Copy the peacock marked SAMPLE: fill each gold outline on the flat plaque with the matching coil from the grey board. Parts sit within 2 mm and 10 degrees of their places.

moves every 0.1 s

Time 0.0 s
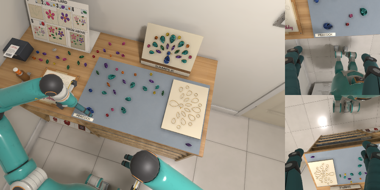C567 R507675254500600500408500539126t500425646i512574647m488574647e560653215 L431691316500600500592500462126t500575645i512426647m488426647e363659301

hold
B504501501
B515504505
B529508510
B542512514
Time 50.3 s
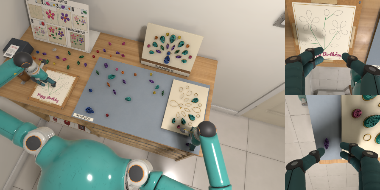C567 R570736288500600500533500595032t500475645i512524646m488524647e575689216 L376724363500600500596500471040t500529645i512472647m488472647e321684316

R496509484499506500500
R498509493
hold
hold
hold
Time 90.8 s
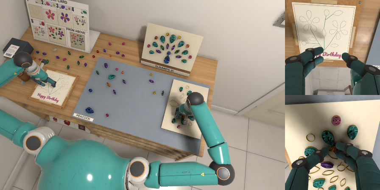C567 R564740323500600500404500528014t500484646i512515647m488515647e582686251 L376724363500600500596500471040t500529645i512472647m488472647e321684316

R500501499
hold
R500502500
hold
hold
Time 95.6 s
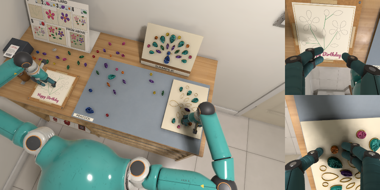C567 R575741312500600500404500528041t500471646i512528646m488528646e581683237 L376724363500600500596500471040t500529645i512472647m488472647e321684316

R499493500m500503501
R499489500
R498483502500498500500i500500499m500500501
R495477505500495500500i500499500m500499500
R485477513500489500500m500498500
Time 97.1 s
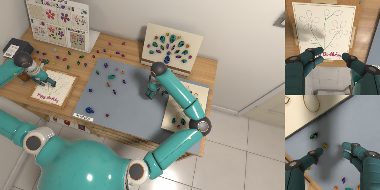C567 R521728356500600500436500423041t500471646i512529647m488529647e568688296 L376724363500600500596500471040t500529645i512472647m488472647e321684316

R450500542500470500500e458502549
R450500541501469501500e456498542
R454500538501469501500
R460500534501470500500
R466500528501471500500
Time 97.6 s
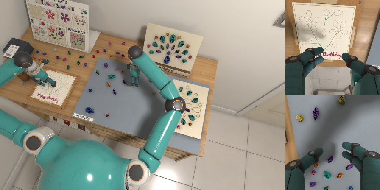C567 R497728377500600499488499401041t500471646i512529647m488529647e543688319 L376724363500600500596500471040t500529645i512472647m488472647e321684317

R475500521501477501500
R483500515501484501500
R490500509501491500500
R496500504501497500500
hold
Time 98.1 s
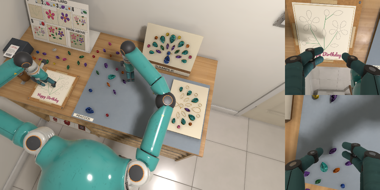C567 R490728382500600500509500400041t500471646i512529647m488529647e533688324 L376724363500600500596500471040t500529645i512472647m488472647e321684316

hold
hold
B500502505
B499509518
B498517535
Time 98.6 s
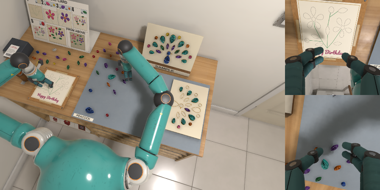C567 R483728384500600500513500401041t500471646i512529647m488529647e530689326 L370723361500600500597501475040t500529645i512472647m488472647e318684314

B498522545
B498522544
B498516532
B499507514
hold
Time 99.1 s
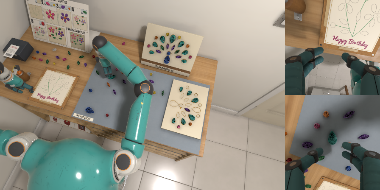C567 R457728389500600500524500403041t500471646i512529647m488529647e509688339 L348724353500600500599500486040t500529645i512472647m488472647e300685299

hold
hold
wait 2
R500500500
hold
hold
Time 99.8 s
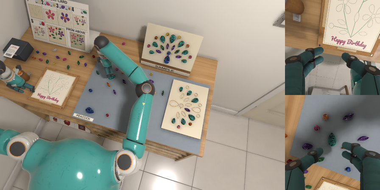C567 R458728389500600500524500403041t500471646i512529647m488529647e510689338 L349724353500600500599500486040t500529645i512472647m488472647e301685300

R499509500t500499500i500501500m500501500
R498518500
R498520500
R499516500
R500509500
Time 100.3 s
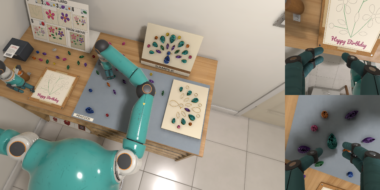C567 R458736389500600500524500403043t500470646i512530647m488530647e510693339 L349724353500600500599500486040t500529645i512472647m488472647e301685300

hold
hold
R500506500500499500500t500503500i500497500m500497500
R500512501t500504499m500497499
R500514501t500502500i500497500m500497500
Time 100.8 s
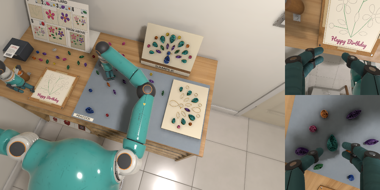C567 R458739390500600500524500403039t500472646i512528647m488528647e511695339 L349724353500600500599500486040t500529645i512472647m488472647e301685300

R499512501500499500500t500504499m500497499
R500512501t500500501m500499500
R500511500t500499500
R500507500t500499500
R500505500
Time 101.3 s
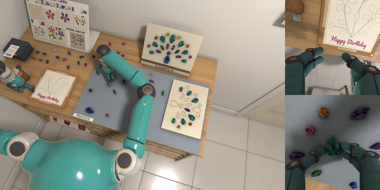C567 R458745390500600500525500403037t500472646i512527647m488526646e511698339 L349724353500600500599500486040t500529645i512472647m488472647e301685300

hold
hold
hold
Rt500505500i500495500m500495500
hold
Ri500495500
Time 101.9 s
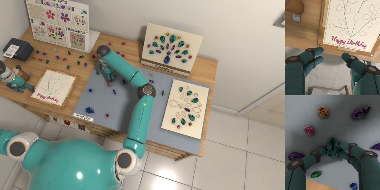C567 R458745390500600500525500403029t500477645i512523647m488523646e512698339 L349724353500600500599500486040t500529645i512472647m488472647e301685300

Rt500505500i500495500m500495500
Rt500505500i500495500m500495500
Rt500502500i500495500
Rt500502499i500499499m500499499
Rt500505498i500497499m500497499
R500499501t500506498
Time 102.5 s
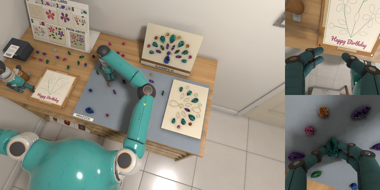C567 R458745390500600500525500403025t500479645i512520647m488520647e512698339 L349724353500600500599500486040t500529645i512472647m488472647e301685300

R500497500t500506498i500496499m500496499
R500493500
R500489500m500495499
R502485499500502500500
R505481498500506500500e504488497
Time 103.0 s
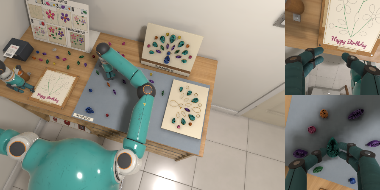C567 R458740390500600500523500403024t500479645i512520647m488520647e511696339 L349724353500600500599500486040t500529645i512472647m488472647e301685300

R513482494500513500500e512487495
R524487489500522500500
R534492485500529500500
R541497482499533500500
R544499481499535499500
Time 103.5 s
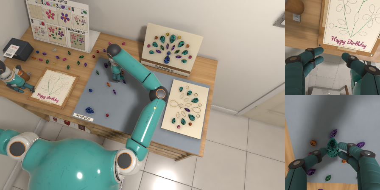C567 R475735382500600500474500403024t500479645i512520647m488520647e526693333 L349724353500600500599500486040t500529645i512472647m488472647e301684299

R544500481500535499500e540498478
R544500480500535500500e538495474
R544501480499535500500
R544500480499535500500
R544500481499535500500
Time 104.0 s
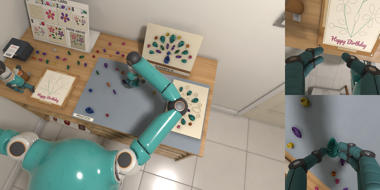C567 R499735372500600500420500440024t500479645i512520647m488520647e547692319 L349724353500600500599500486040t500529645i512472647m488472647e301684299

R545500480499535500500
R545500480500535500500
R545500481500535499500
R544500481499534499500e520493465
R544500480499535500500
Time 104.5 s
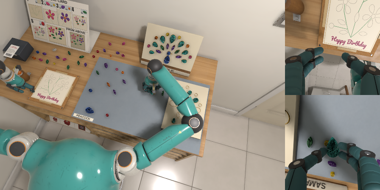C567 R524735361500600500400500502024t500479645i512520647m488520647e561690300 L349724353500600500599500486040t500529645i512472647m488472647e301684299

R544500480500535500500
R543500481500534500500
R544500480499535500500
R545500480499535500500
R545500480500535499500
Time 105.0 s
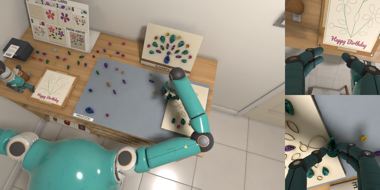C567 R548735350500600500422500563024t500479645i512520647m488520647e568687281 L349724353500600500599500486040t500529645i512472647m488472647e301684299

R544500481500534499500
R545500481500535500500
R544500481500535500500
R542499481500535500500
R538500483500534500500
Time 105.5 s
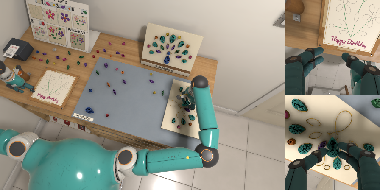C567 R572735340500600500478500597024t500479645i512520647m488520647e570685266 L349724353500600500599500486040t500529645i512472647m488472647e301684299

R535501485499534500500
R530502487499532500500
R525503489500527499500
R518506492500519499500
R510508495500510499500
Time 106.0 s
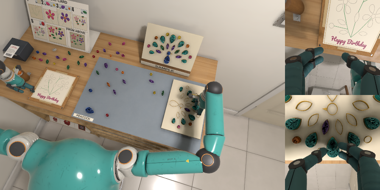C567 R585737334500600500526500597024t500479645i512520647m488520647e569684261 L349724353500600500599500486040t500529645i512472647m488472647e301684299

R504508498500504500500
hold
hold
hold
R501504500
R501507500
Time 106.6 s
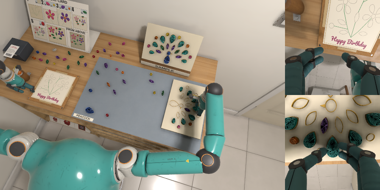C567 R586739333500600500528500596024t500479645i512520647m488520647e569684261 L349724353500600500599500486040t500529645i512472647m488472647e301684300

R500506499
R500504499
R500503500
R500503501
hold
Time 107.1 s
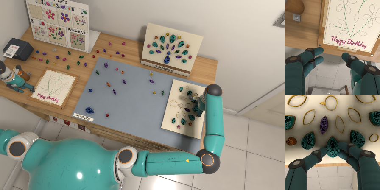C567 R586741333500600500528500596024t500479645i512520647m488520647e569684260 L349724353500600500599500486040t500529645i512472647m488472647e301684300

hold
hold
Rt500502499i500498499m500497499
Rt500499500i500499500m500499500
Rt500499500i500502500m500502500
Rt500498500i500503500m500503500
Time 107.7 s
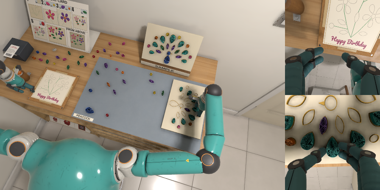C567 R586741333500600500528500596026t500478645i512521647m488521647e569684261 L349724353500600500599500486040t500529645i512472647m488472647e301684300

Rt500497500i500505500m500505500
Rt500495500i500505500m500506500
Rt500494500m500506500
Rt500494500m500506500
Rt500494501
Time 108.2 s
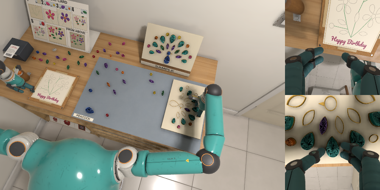C567 R586741333500600500528500596035t500474645i512526647m488525646e569684261 L349724353500600500599500486040t500529645i512472647m488472647e301684299

Rt500493501m500506501
R500499500
R500497500
R500493500t500501500i500498499m500501500
R500489500t500507499i500496499m500495499
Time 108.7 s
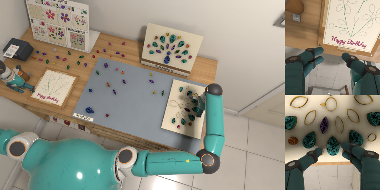C567 R586739333500600500528500596041t500469645i512526646m488529647e569684260 L349724353500600500599500486040t500529645i512472647m488472647e301684300

R495488503t500503500i500501500m500497500
R485489509t500502500i500499500m500498500
R473493516i500502500
R460497523i500501500
R450499529
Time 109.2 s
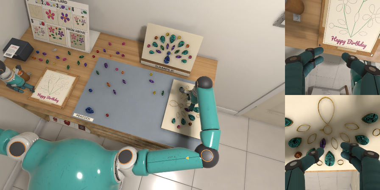C567 R572735342500600500528500596036t500473645i512526646m488526646e570685266 L349724353500600500599500486040t500529645i512472647m488472647e301684300

R446500531e498507533
R444500533e495504538
R444499533e492504542
R444500532
R443500533
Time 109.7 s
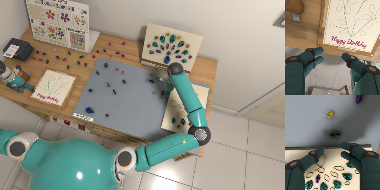C567 R541735359500600500528500596036t500473645i512526646m488526646e566688287 L349724353500600500599500486040t500529645i512472647m488472647e301685300

R443500533
R443500534
R444500533
R443501533e466500546
R443500533
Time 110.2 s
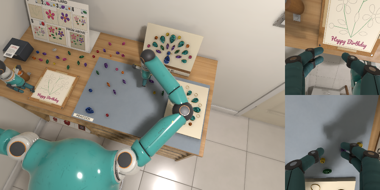C567 R510735377500600500528500596036t500473645i512526646m488526646e552691313 L349724353500600500599500486040t500529645i512472647m488472647e301685300

R443500533
R445500532500500500500
R448500531
R454501527
R462504522e462499520
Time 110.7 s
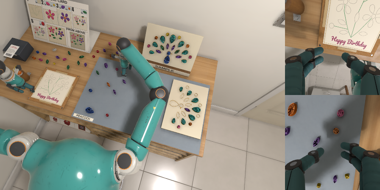C567 R482735394500600499528501596036t500473645i512526646m488526646e526691333 L349724353500600500599500486040t500529645i512472647m488472647e301685300

R473507515e473499512
R484510509
R493509505
hold
R500501500
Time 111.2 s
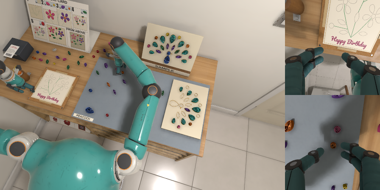C567 R475739397500600500528500596036t500473645i512526646m488526646e517692337 L349724353500600500599500486040t500529645i512472647m488472647e301684300

hold
hold
R501506500t500504500i500496500m500495500
R501513499
R500514499t500504500
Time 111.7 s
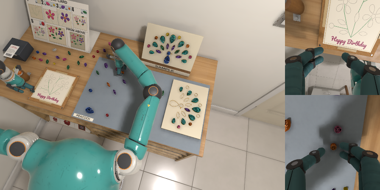C567 R476742397500600500528500596030t500476645i512523646m488522646e519693337 L349724353500600500599500486040t500529645i512472647m488472647e301684300

R500511500t500504500i500496500m500495500
R500508500t500504500i500496500m500496500
R500505500t500504500i500496500
R500502500i500498500
Ri500498500
Rt500502500m500498500
Rt500499500i500501500m500501500
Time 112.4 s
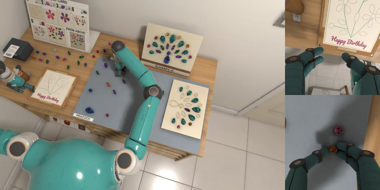C567 R476745397500600500528500596019t500481645i512518646m488518646e519696337 L349724353500600500599500486040t500529645i512472647m488472647e301684300

Rt500503499i500499499m500498499
Rt500504500i500496500m500496500
Ri500496500
Rt500503501i500497501
Rt500504500i500496500m500496500
Rt500504500i500496500m500496500
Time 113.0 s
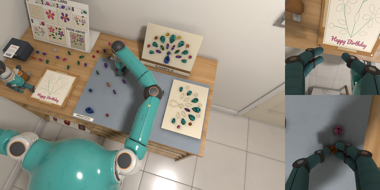C567 R476745397500600500528500596011t500486645i512514646m488513646e519696337 L349724353500600500599500486040t500529645i512472647m488472647e301684300

Rt500505500i500496500m500496500
Rt500499500i500501500m500498500
Rt500503498i500498499m500498499
Rt500505497i500496498m500497498
hold
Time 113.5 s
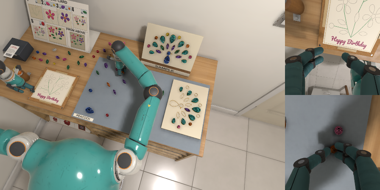C567 R476745397500600500528500596007t500488645i512513646m488511646e519695337 L349724353500600500599500486040t500529645i512472647m488472647e301684300

R500498500m500497499
R500495500
R499490500
R500487499
R506483497500501500500
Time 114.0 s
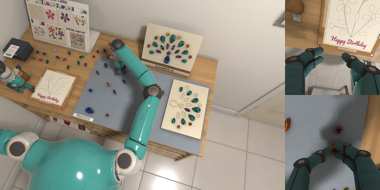C567 R476741397500600500527500596006t500488645i512512646m488511646e519694337 L349724353500600500599500486040t500529645i512472647m488472647e301684300

R515480495500502500500
R531484489500504500500
R545492484500506500500e538494480
R555497481500507500500
R558499479499508500500
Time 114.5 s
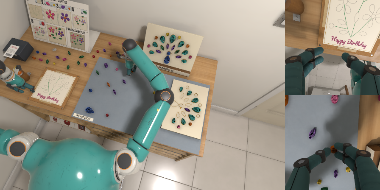C567 R494735390500600501536499593006t500488645i512512646m488511646e534690328 L349724353500600500599500486040t500529645i512472647m488472647e301685300

R559500478499508500500
R558500479500507500500
R559500479500508500500e534496464
R559500479499508500500
R559500478499508500500
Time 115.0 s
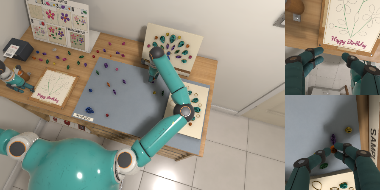C567 R527735379500600500549500587006t500488645i512512646m488511646e554690310 L349724353500600500599500486040t500529645i512472647m488472647e301684299

R558501478500508500500
R558500479500508500500
R558500479500507500500
R559500479500507499500
R559500479500508499500
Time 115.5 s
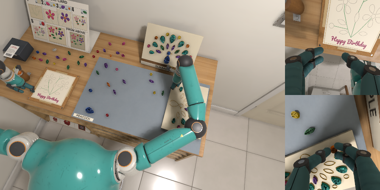C567 R559735367500600500561500579006t500488645i512512646m488511646e564690293 L349724353500600500599500486040t500529645i512472647m488472647e301684299

R555500480500508500500
R549501482500508500500e505497485
R542503485500507500500e503497490
R533505489500505499500e502499494
R520509493500503499500t500504499m500496498
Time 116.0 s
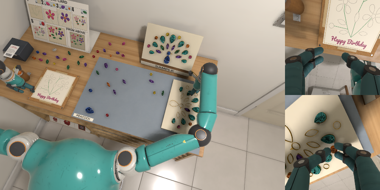C567 R584736358500600500571500570006t500488645i512512646m488511646e567689286 L349724353500600500599500486040t500529645i512472647m488472647e301684299

R510510497
R504507499
hold
hold
hold
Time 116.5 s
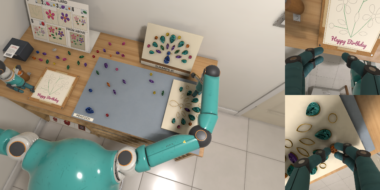C567 R587739357500600500572500569006t500488645i512512646m488511646e567690285 L349724353500600500599500486040t500529645i512472647m488472647e301684299

R500502500
R500504500
R500504500
R500503500
R500503500
